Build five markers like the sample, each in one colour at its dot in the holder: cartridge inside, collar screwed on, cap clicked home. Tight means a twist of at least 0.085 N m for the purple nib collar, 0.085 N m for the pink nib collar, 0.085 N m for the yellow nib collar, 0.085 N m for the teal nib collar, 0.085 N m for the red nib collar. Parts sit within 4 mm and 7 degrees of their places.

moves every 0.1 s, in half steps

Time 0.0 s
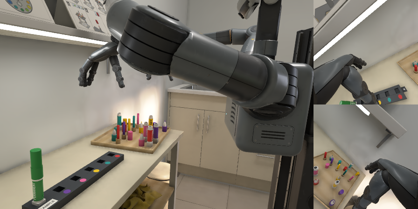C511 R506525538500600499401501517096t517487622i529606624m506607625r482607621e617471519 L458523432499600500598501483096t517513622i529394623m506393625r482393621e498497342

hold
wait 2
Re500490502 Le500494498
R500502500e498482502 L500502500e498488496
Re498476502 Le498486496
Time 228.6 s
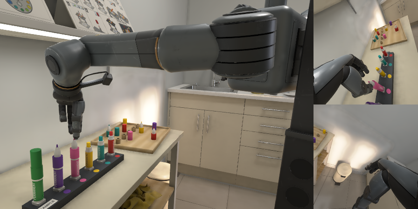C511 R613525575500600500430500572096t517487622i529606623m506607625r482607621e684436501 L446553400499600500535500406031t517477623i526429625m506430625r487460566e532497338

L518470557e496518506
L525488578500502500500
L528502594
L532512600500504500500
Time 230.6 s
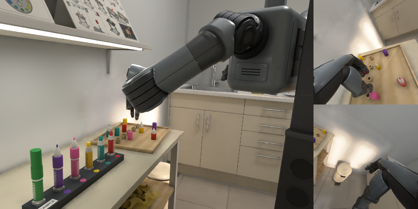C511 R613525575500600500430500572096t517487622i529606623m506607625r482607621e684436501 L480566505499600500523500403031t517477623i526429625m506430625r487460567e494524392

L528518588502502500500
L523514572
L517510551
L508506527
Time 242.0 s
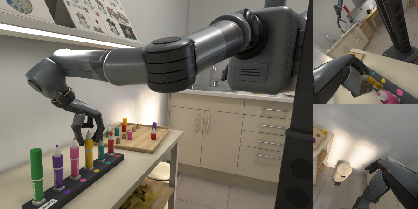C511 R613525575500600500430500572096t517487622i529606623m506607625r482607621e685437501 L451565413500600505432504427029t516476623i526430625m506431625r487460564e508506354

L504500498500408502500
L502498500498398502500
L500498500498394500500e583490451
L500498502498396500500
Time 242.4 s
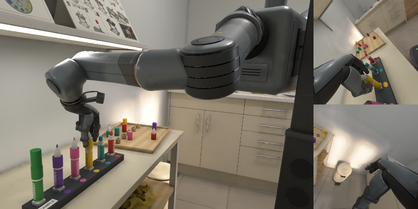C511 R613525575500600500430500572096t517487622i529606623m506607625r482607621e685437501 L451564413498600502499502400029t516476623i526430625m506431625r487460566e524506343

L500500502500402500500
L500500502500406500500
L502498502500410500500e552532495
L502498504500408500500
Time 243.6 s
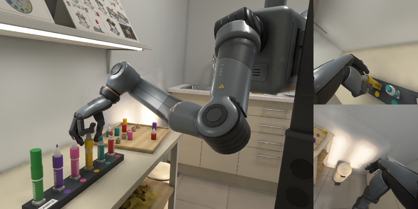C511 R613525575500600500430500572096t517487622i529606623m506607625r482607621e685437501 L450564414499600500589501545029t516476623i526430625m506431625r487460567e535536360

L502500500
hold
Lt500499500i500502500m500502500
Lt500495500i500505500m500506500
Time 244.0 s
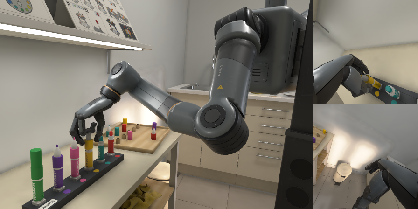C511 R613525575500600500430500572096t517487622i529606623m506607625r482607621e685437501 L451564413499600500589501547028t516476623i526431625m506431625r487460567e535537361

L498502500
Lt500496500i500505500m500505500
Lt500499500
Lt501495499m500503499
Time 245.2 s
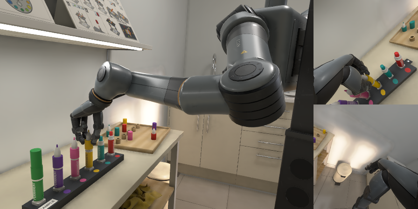C511 R613525575500600500430500572096t517487622i529606623m506607625r482607621e685436501 L451564414500600499583499444016t517470623i525437625m506438624r487460560e540516343

L500502498502598500500t501487496
L500502498502596498500t501488497i500506498m500506498e443430490
L500502498502596498500t501489497m500505498r500499499
L500500500502600498500i500505498
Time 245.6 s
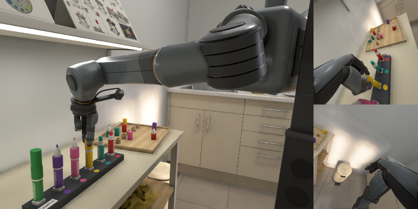C511 R613525575500600500430500572096t517487622i529606623m506607625r482607621e685437501 L451564413499600499524499403017t517470623i525437624m506438624r487459558e529502340

L500500500502602498500r500499499
L500502500500606498500t501488497i500506499m500506498r500499499
L500500500500606498500t501486496i499507499m500507498r500499499
L500500500500600498500t501485495i499507498m500507497
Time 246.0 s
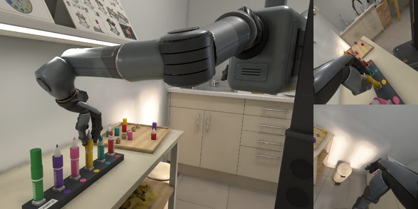C511 R613525575500600500430500572096t517487622i529606623m506607625r482607621e685437501 L451564413498600500449499414017t517470623i525437625m506437625r486457556e513502349

L498500500500586498500t501486496
L498500498500562498500t501488497i500506498m500506498
L500500498500530500500m500506498
Lt501487496
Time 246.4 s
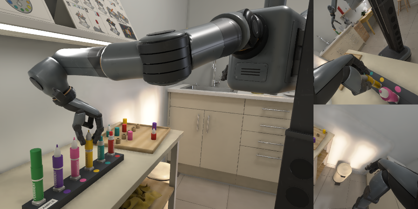C511 R613525575500600500430500572096t517487622i529606623m506607625r482607621e685437501 L451564413499600501421500438017t517470623i525437624m506437625r486457556e504503356

L502500500498502500500
L500500500
hold
hold
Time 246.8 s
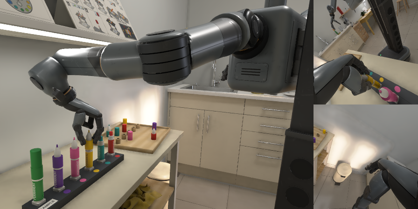C511 R613525575500600500430500572096t517487622i529606623m506607625r482607621e685437501 L451565413499600500421499439017t517470623i525436624m506437625r486457556e504503357

L500498500t500490497m500505498
L500498500500494500500t500496499i500502499m500502499
L500498500500468500500t500501500i500499500m500499500
L502498500500436500500m500499500
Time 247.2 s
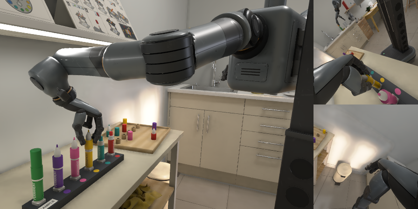C511 R613525575500600500430500572096t517487622i529606623m506607625r482607621e685437501 L451564413499600500433499426019t516472623i525436624m506436625r486457556e505503355

L502498500500414500500t500501500i500498500m500498500e561492448
L502500500500402502500t500502500i500497500m500498500
L502500500500394502500t501504500i500496500m500496500
L500498500500394502500r500500501
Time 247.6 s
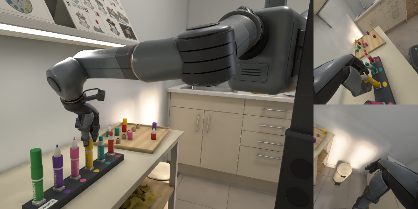C511 R613525575500600500430500572096t517487622i529606623m506607625r482607621e685437501 L451564413499600499502499400026t517475623i525432624m506433625r486457556e520501344

L500500500502402502500t500502500m500497500r500502504e572498467
L500500502502406502500r500501505e567520480
L500500502500408502500r500501505e561538492
L502500504500408502500r500501506
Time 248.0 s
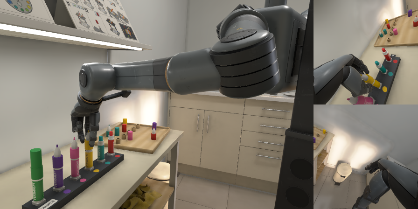C511 R613525575500600500430500572096t517487622i529606623m506607625r482607621e684436501 L451564413500600499560499420028t517476623i526431624m506431625r487459561e534504339

L500500504502406502500i500499500
L500498504500400502500r500501503
L500500504498396502500r500500502
L498500504498394502500
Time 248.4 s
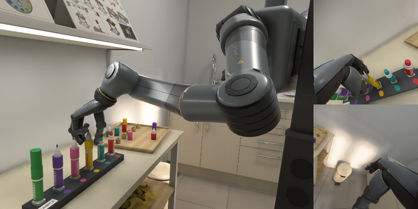C511 R613525575500600500430500572096t517487622i529606623m506607625r482607621e684436501 L451564413500600500600500491029t516476623i526430624m506431625r487460566e540521346

L498500502500400502500
L498500502498414500500e458552557
L500500502498438500500e457528539
L500500502498470500500
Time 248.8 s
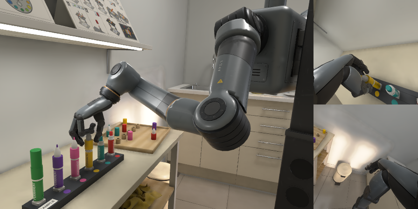C511 R613525575500600500430500572096t517487622i529606623m506607625r482607621e685437501 L451564414499600500590500543029t516476623i526430624m506431625r487460567e534533357

hold
hold
hold
L500502500498500500500t500496500i500504500m500506500
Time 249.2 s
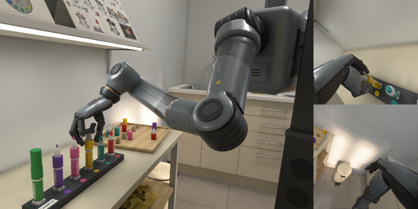C511 R613525575500600500430500572096t517487622i529606623m506607625r482607621e685437501 L451564414499600500588501547029t516476623i526430624m506431625r487460567e533534358

hold
Lt500496500i500504500m500506499
Lt500496500i500504500
L502500500t501500500i500499500m500501500
L502500500500506500500t501495499i500502500m500504499r500500499
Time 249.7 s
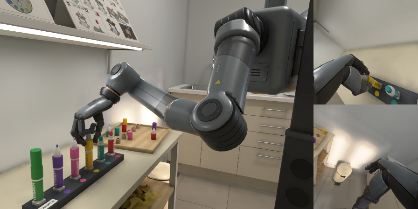C511 R613525575500600500430500572096t517487622i529606623m506607625r482607621e685437501 L451564414499600499588501547020t517472624i525435625m506436625r487460567e532534358

L500500500500532500500t501489497i500504499m500507498r500500497
L500500500500562498500t501486496i499507498m500508497
L502500498500586498500t501486496r500500497e536438436
L502500498502600500500t501485496i500506498m500508497r500500497
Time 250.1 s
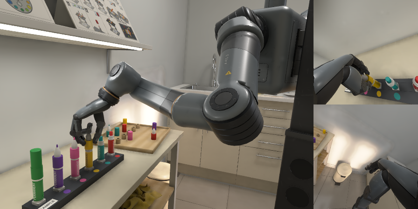C511 R613525575500600500430500572096t517487622i529606623m506607625r482607621e685437501 L451564414500600499599500516016t517470623i525436624m506438624r487460564e537526349

L502500500502606500500t501484495i499508498m500509496r500500497
L500500500502606500500r500500497
L500500498502600500500t500484495r500500497
L500500498502592498500
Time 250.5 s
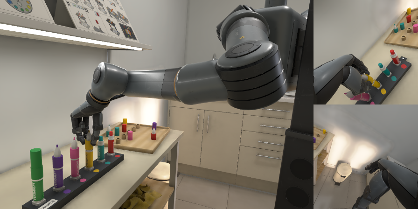C511 R613525575500600500430500572096t517487622i529606623m506607625r482607621e685437501 L451565413499600498576499434016t517470623i525436624m506438624r487460560e536506339

L500500498502588498500m500509497r500499498
L498500500502588498500
L498500500502590498500
L500500500502598498500r500499499
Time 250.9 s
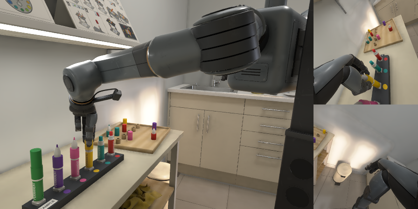C511 R613525575500600500430500572096t517487622i529606623m506607625r482607621e685437501 L451565413499600499519499402016t517470623i525437624m506438624r487459558e525497340

L500500500502606498500t500485496i500507498
L500500500500608498500
L500500500500602498500
L500500500500590498500t501486496i500506498m500508497r500499499
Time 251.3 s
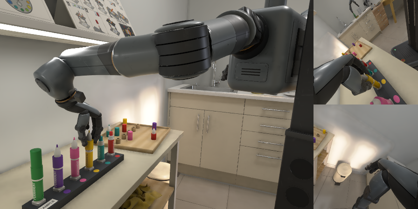C511 R613525575500600500430500572096t517487622i529606623m506607625r482607621e685437501 L451565413499600500444499417016t517470623i525437624m506438624r487458557e509500351

L500500500498568498500t501487496m500507497
L500500498498536500500t500488496i500505498
L500500498500510500500i500505499
Lt500487496
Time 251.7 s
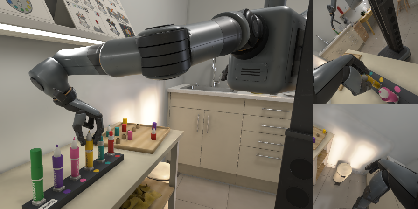C511 R613525575500600500430500572096t517487622i529606623m506607625r482607621e685437501 L451565413499600500421499438016t517470623i525437624m506438624r486457556e503500356

Lt501484495i500507498m500508497
Lt500490497i500505498m500506498
L500498502t500498500i500501500m500501500
L500496502500492500500t500501500i500499500m500499500
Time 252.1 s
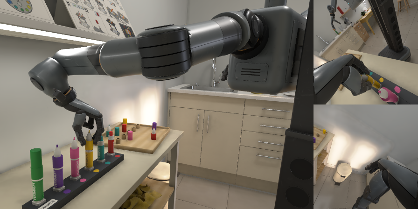C511 R613525575500600500430500572096t517487622i529606623m506607625r482607621e685437501 L451565413499600500421499438017t516471623i525436624m506438625r486457556e503500356

L500496500500462500500t500501500i500498500m500499500
L500498500500432500500t500502500i500498500m500498500e541488461
L502500498500410500500t500502500i500497500m500498500
L502500500500398502500t500503500i500497500m500497500
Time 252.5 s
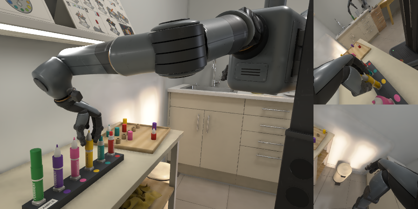C511 R613525575500600500430500572096t517487622i529606623m506607625r482607621e685437501 L451565413499600500457499410022t516473623i525434624m506435625r486457556e511499349

L502500500500396502500m500496500r500501501
L500498500500396502500m500496500r500501505
L500500500500402500500i500499500r500503506e566490466
L502500502502410500500r500502507e565534482
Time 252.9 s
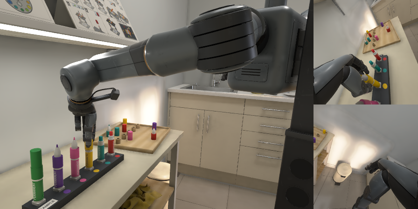C511 R613525575500600500430500572096t517487622i529606623m506607625r482607621e684437501 L451565413500600498532499405028t516476623i525432624m506431625r487459561e527496339

L502500504500410502500i500499500r500501505e567564494
L500498504500410504500r500500504
L498498504500406504500
L500500504500400502500
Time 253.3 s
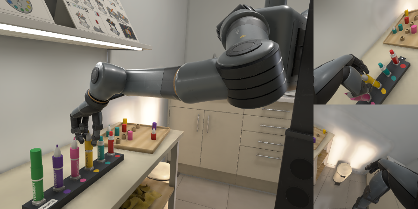C511 R613525575500600500430500572096t517487622i529606623m506607625r482607621e684436501 L451564413500600499579499439028t516476623i526431624m506431625r487460566e538511340

L498500504500396502500
L498500502498394502500
L498500502498400502500
L500500502498416502500e456550555
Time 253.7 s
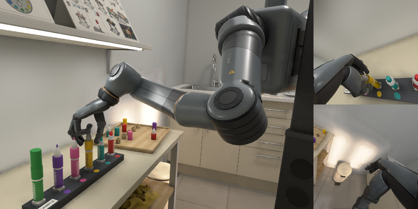C511 R613525575500600500430500572096t517487622i529606623m506607625r482607621e685436501 L451564413500600500598500521029t516476623i526431624m506431625r487460566e537529352

L500498502498440500500
L500498500498472500500
hold
hold
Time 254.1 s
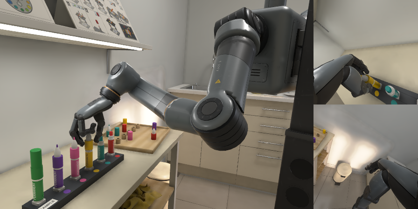C511 R613525575500600500430500572096t517487622i529606623m506607625r482607621e685437501 L451564414499600500588501547029t516476623i526431624m506431625r487460566e532533358

hold
L500502502t501496500i500504500m500506499
hold
L500502500t500496500i500504500m500505500
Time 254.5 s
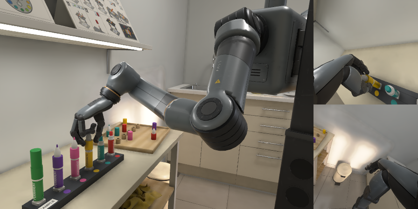C511 R613525575500600500430500572096t517487622i529606623m506607625r482607621e685437501 L451564414500600499589501547024t517474623i525433624m506434624r487460566e532533358

Lt500497500i500504500m500503500
Lt500498500i500501500m500501500
L500500500500506500500t501493498i500502499m500503498r500500498
L500502500500532500500t501487496i500505498m500506497r500500497e512474471
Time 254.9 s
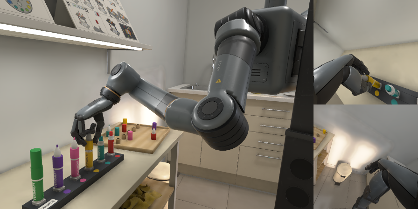C511 R613525575500600500430500572096t517487622i529606623m506607625r482607621e685437501 L451564414500600499591501542019t517471623i525435624m506436624r487460565e533533357

L500502500500564500500t501486496
L502500500500586498500i500506498m500507497r500500497
L502500498502600498500t501486496i499507498r500500497e530424438
L500500500502606500500r500500497
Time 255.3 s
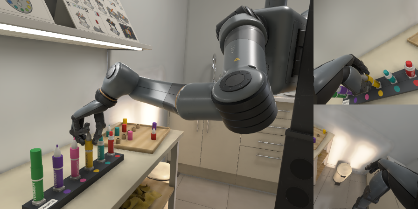C511 R613525575500600500430500572096t517487622i529606623m506607625r482607621e685437501 L451565414500600498597499476017t517470623i525436624m506437623r487460561e538520345

L500500500502604500500t501485496m500508498r500500497
L500500498502598500500
L500500498502592500500r500499497
L500502498502588498500
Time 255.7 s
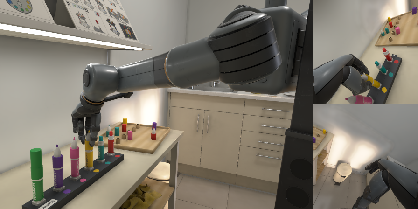C511 R613525575500600500430500572096t517487622i529606623m506607625r482607621e685437501 L451565413499600498557499418016t518469623i525436624m506437624r487459558e533499338

L498502500502586498500
L498500500502588498500i499508498m500508497r500499499
L500500500502596498500
L500500500502604498500
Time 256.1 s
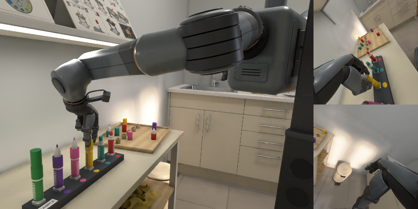C511 R613525575500600500430500572096t517487622i529606623m506607625r482607621e685437501 L451565413499600499492499400016t518470623i525436624m506437624r487458557e521497342

L500500502500606498500
L500500502500604498500
L500500500500590498500
L500500498500570498500
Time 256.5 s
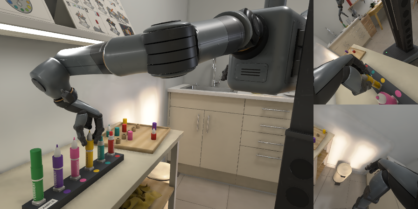C511 R613525575500600500430500572096t517487622i529606623m506607625r482607621e685437501 L451565413499600500433499426016t518470623i525436624m506437624r487458557e506499353

L500500498498540498500
hold
L500500500500502500500
hold
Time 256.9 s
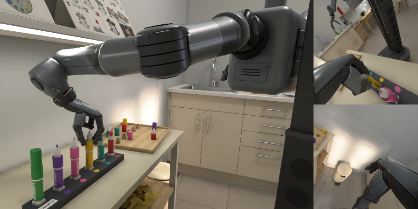C511 R613525575500600500430500572096t517487622i529606623m506607625r482607621e685437501 L451565413499600500421500439016t518470623i525436624m506437624r487458557e503500357

L500500500
Lt500490497i500505499m500505498r500499500
L500498500t500497499i500501499m500502499r500499500
L500498500500492500500t500501500i500499500m500499500r500501500
L502498500500464500500t500501500i500499500m500499500r500501500e521490477
L502498500500434500500t500501500i500498500m500498500
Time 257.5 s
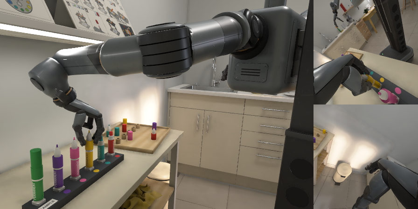C511 R613525575500600500430500572096t517487622i529606623m506607625r482607621e685437501 L451565413499600500429500430020t517472623i525435624m506436624r487458557e505499354

L502498500500414502500t500502500i500498500m500498500
L502500500500400502500t500503500i500497500m500497500
L500500500500394500500t500502500i500498500m500497500r500500501e576480447
L500500500500396500500t500502500m500497500r500501505
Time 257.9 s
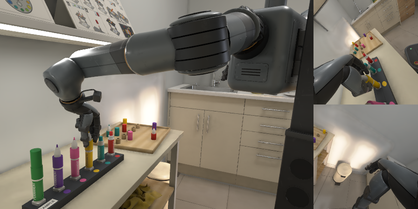C511 R613525575500600500430500572096t517487622i529606623m506607625r482607621e685437501 L451565413500600499493499400025t517474623i525432624m506432624r487458557e519496343

L500500500500402502500r500502506e566484464
L500500502500410502500i500499500r500502506e568532478
L500498504502414502500r500500505e565562490
L500498504502414502500
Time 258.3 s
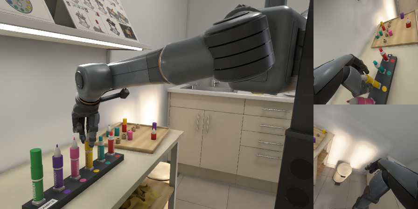C511 R613525575500600500430500572096t517487622i529606623m506607625r482607621e685437501 L451565413501600499559499419028t517475623i526431624m506431624r487460564e532500338

L500500504500410502500t499501500e547582515
L500500504498402502500r500500501
L498500504498396502500
L498500502498394504500
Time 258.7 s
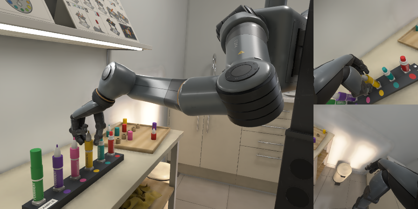C511 R613525575500600500430500572096t517487622i529606623m506607625r482607621e684437501 L451565414501600500598499479029t517476623i526431624m506431624r487460566e539519344

L498500502498398502500
L498500502498414502500e460558562
L500500502498436500500e457528541
L500500500498468500500
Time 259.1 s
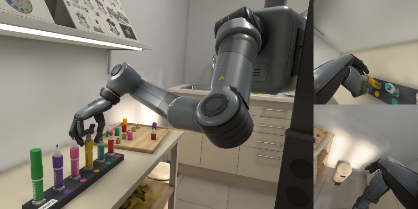C511 R613525575500600500430500572096t517487622i529606623m506607625r482607621e685437501 L451564414499600500592501538029t516476623i526431624m506431624r487460566e533531356

L500498500
hold
hold
L500502500t500497500i500503500m500504500
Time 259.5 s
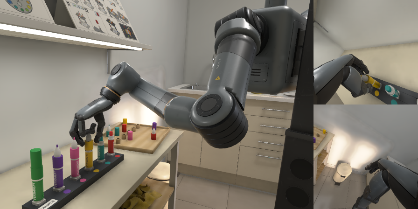C511 R613525575500600500430500572096t517487622i529606623m506607625r482607621e685437501 L451564414499600500589501546029t516476623i526431624m506431624r487460566e532531356

Lt500496500
L500502500i500503500m500505500
Lt500497500i500503500m500504500
Lt500497500i500503500
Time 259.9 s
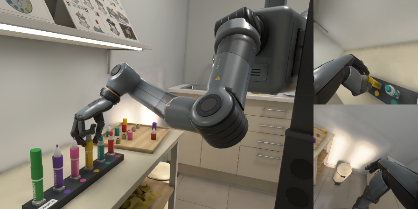C511 R613525575500600500430500572096t517487622i529606623m506607625r482607621e685437501 L451565414499600500589501546020t517472623i525435624m506436625r487460566e532531356

L500500500500504500500t500502500i500503500m500499500
L500500500500532500500t501496499i500501500m500502499
L500500500500562498500t501490497i500502499m500505498r500500497
L502500498500586498500t501486497i500504499m500507498e534436438
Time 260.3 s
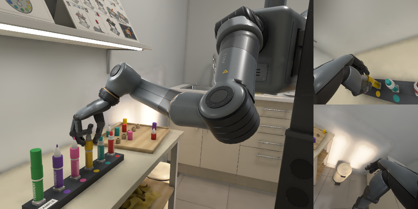C511 R613525575500600500430500572096t517487622i529606623m506607625r482607621e685437501 L451565414500600499599500515018t517471623i525435624m506436624r487460565e535527351

L502500498500600500500t501486496i500506498m500507497r500500497
L502500500502606500500t501486496i499507498m500508497r500500497
L500500500502606500500t501486496r500500497e491398453
L500500500502598500500t501485496i499508498m500509497r500500497
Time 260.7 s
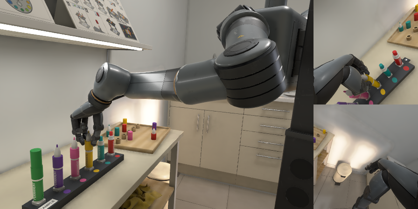C511 R613525575500600500430500572096t517487622i529606623m506607625r482607621e685437501 L451565414500600498581499441017t517470623i525436624m506437624r487460561e537508339

L500500498502588498500r500500497
L500500498502584498500
L498500500502582500500t500484495r500499498e457482513
L500500500502584498500e462534524
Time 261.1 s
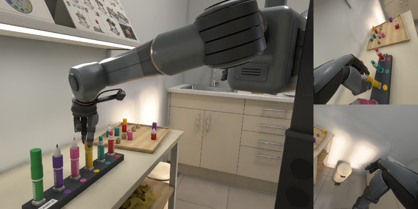C511 R613525575500600500430500572096t517487622i529606623m506607625r482607621e685437501 L451565413499600498530499405016t517470623i525436624m506437624r487459558e527494339

L500500500502594498500
L500500500502602498500r500499499
L500500502500606498500
L500500502500604498500
